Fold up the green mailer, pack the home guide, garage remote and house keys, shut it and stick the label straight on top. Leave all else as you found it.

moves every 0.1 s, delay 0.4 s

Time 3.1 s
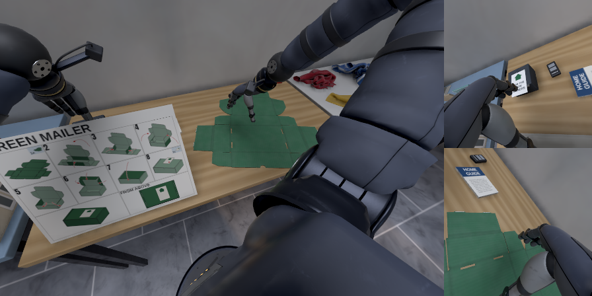C550 R518595376500600500429500571096t515488623i521606624m504606625r487607622l472604602e573490318 L408571337500600500571500429096t515512623i521394624m504394625r487393622l472396602e395550249 E455550

hold
L497489507500501500500
L493473519500503500500
L493459521500508500500
L496455513500513500500
L498455503501517500500
L498458496501518500500
L496466487500518500500
L494476477500518500500
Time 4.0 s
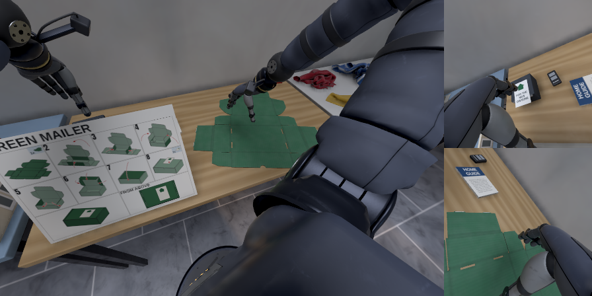C550 R518595375500600500429500571096t515488623i521606624m504606625r487607622l472604602e573489318 L406559343500600499565499424096t515512623i521394624m504394625r487393622l472396602e399544253 E455550

L490486466500517500500e476502473
L486495456500516500500e470509463
L485500450500516500500
L486501448500516500500
L486502449500516499500
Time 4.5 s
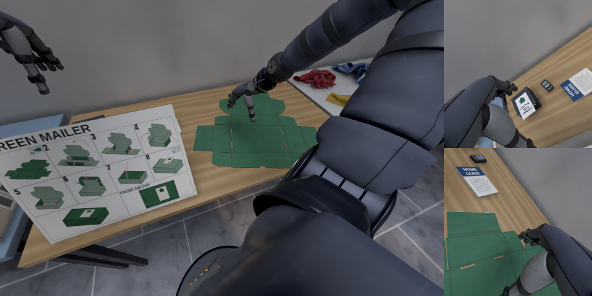C550 R518595375500600500429500571096t515488623i521606624m504606625r487607622l472604602e573490318 L404541337500600500536500407096t515512623i521394624m504394625r487393622l472396602e397536249 E455550

L486503450499516499500
L486502450499516499500
L486502449499516500500
L486502449499516500500
L486502449499516499500
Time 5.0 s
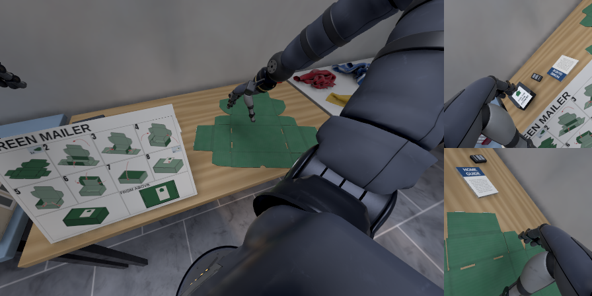C550 R518595376500600500429500571096t515488623i521606624m504606625r487607622l472604602e573490318 L397541311500600501507501400096t515512623i521394624m504394625r487393622l472396602e383542229 E455550

L486502449499515499500
L486503449499515500500e495503457
L489502462499512500500e497498463
L495500482e499497483
Le501497497
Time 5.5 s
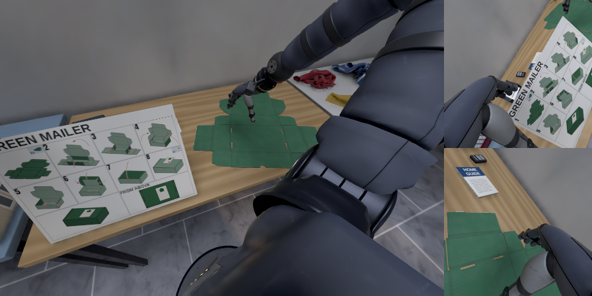C550 R518595376500600500429500571096t515488623i521606624m504606625r487607622l472604602e573490318 L390541284500600501478501402096t515512623i521394624m504394625r487393622l472396602e376550209 E455550

hold
hold
hold
hold
R499498501501500501500
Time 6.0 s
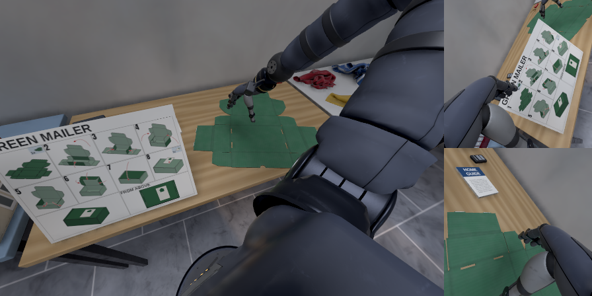C550 R518595376500600500429500571096t515488623i521606624m504606625r487607622l472604602e573490318 L386542271500600500465500406096t515512623i521394624m504394625r487393622l472396602e375550195 E455550

R497496504502500502500
R495492505503500504500
R493488507504500505500
R492485509505500506500
R491482512506500508500
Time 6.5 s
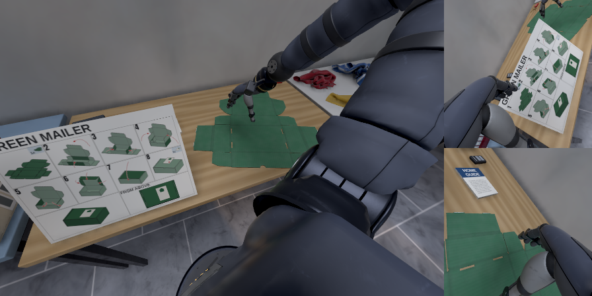C550 R518594376499600501429499571096t515488623i521606624m504606625r487607622l472604602e573490318 L386542271500600500465500406096t515512623i521394624m504394625r487393622l472396602e375550195 E455550

R490479514507501509500
R490475515509501510500
R490471516510501511500
R491467517510502511500e521514495
R492465518511503511500e521516495
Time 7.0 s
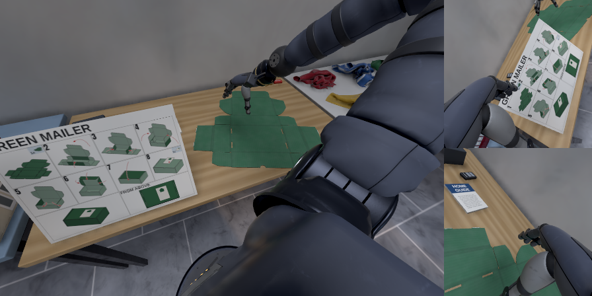C550 R514587381488599510431484570096t515488623i521606624m504606625r487607622l472604602e578492316 L386542271500600500465500406096t515512623i521394624m504394625r487393622l472396602e375550195 E455550

R494460520512504512500e523519495
R497459519511505512500e523521496
R499459517510505511500e522522497
R501459516510506511500e521525498
R503460514509506510500e519526499
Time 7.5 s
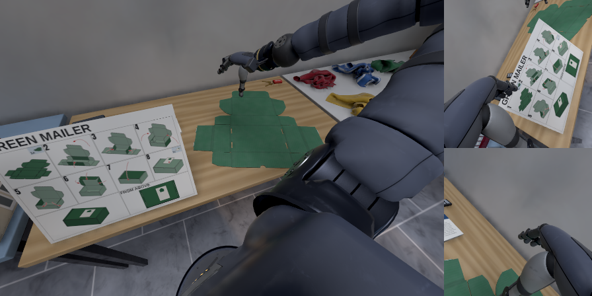C550 R508569391469591528439458567096t515488623i521606624m504606625r487607622l472604602e588498314 L386542271500600500465500406096t515512623i521394624m504394625r487393622l472396602e375550195 E455550

R504462511507505509500e518528500
R504463509506504508500e516529502
R504465505504503508500e514530504
R503467503502502507500e512531506
R506476504498502506500e508533510
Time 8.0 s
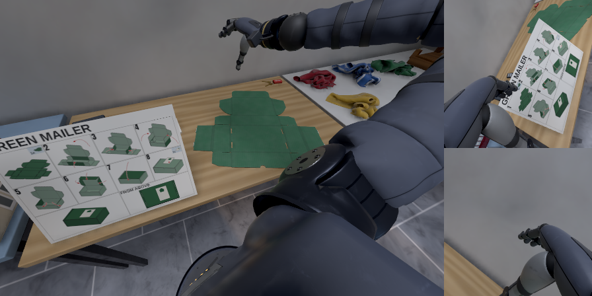C550 R508547400457577547456437564096t515488623i521606624m504606625r487607622l472604602e599510312 L386542271500600500465500406096t515512623i521394624m504394625r487393622l472396602e375550195 E455550

R511496510489505505500e504536515
R511519512479505502500e499539521
R505534507475500498500e493538525
R498539501478494492500e489533525
R493538498485488488500e486528525
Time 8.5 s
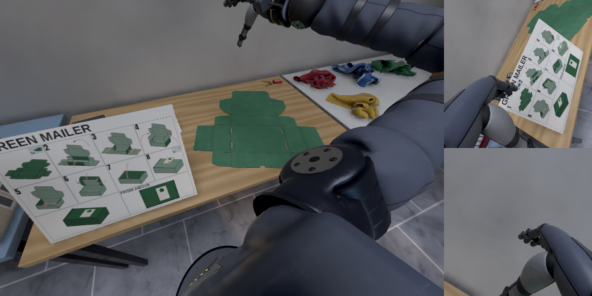C550 R510531403450570550469431565096t515488623i521606624m504606625r487607622l472604602e606525315 L386542271500600500465500406096t515512623i521394624m504394625r487393622l472396602e375550196 E455550

R489534495490483486500e484522524
R484528492493480486500e482515523
R482523488494477486500e480511523
R480516485496475487500e478507522
R480509483498473489500e477503520
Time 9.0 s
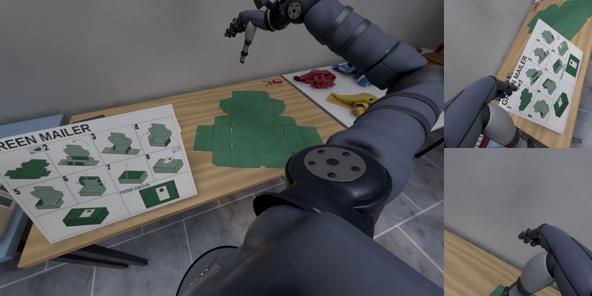C550 R511550404457588518456462581096t515488623i521606624m504606625r487607622l472604602e602544327 L386542271500600500465500406096t515512623i521394624m504394625r487393622l472396602e375550195 E455550

R481504482500473490500
R483499481501473491500
R485495481502473492500
R488492483503473494500
R491490484503475494500
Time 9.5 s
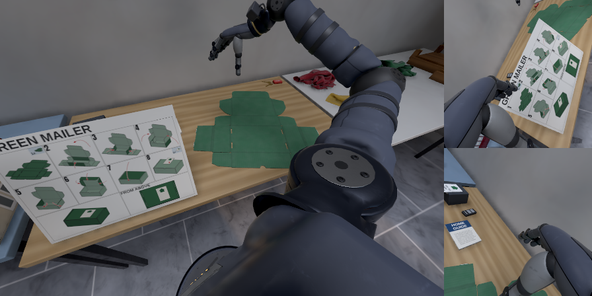C550 R502560396476597496418482555096t515488623i521606624m504606625r487607622l472604602e591550338 L386543271500600500465500406096t515512623i521394624m504394625r487393622l472396602e375551195 E455550

R493487485503477495500
R494487486504478496500
R496487488504480497500
R498487489503483498500e506451492 Le499500500
R499487491503486498500e511447489
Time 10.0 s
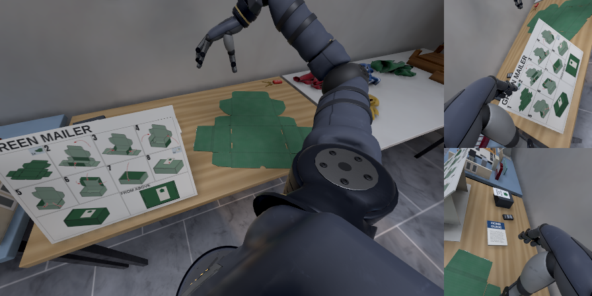C550 R496557386492599493401493509096t515488623i521606624m504606625r487607622l472604602e578551347 L386543271500600500466500406096t515512623i521394624m504394625r487393622l472396602e375551195 E455550

R504485493502487499500e509452490
R506485493502487499500e505464492
R505489495502490499500e500478496
R501495497501494499500
hold
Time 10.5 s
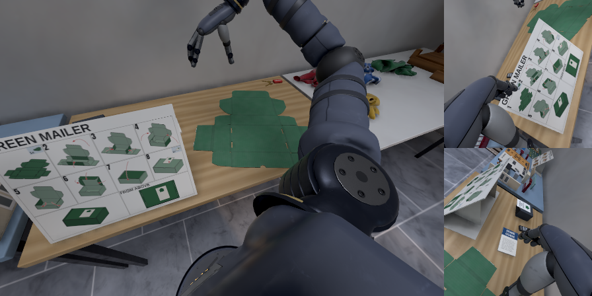C550 R493550380499600498402499479096t515488623i521606624m504606625r487607622l472604602e571543350 L386542271500600500465500406096t515512623i521394624m504394625r487393622l472396602e375550195 E455550

R500500500500499500500
hold
hold
hold
Lt501499500i500499500
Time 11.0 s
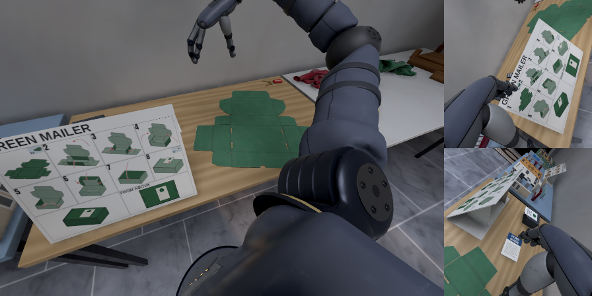C550 R495546379500600500406500467096t515488623i521606624m504606625r487607622l472604602e572533348 L386542271500600500465500406096t515512623i521394624m504394625r487393622l472396602e375550195 E455550

Lt524485503i501491496m500495499r500499500
Lt552455494i503480490m500483497r499490497l499497498
Lt558426475i505465476m500470490r497479491l496495496
Lt531411456i505468474m500462481r496475486l491488490
Lt495425457i503481483m500475486r496474481l489482483
Lt481455472m500486489
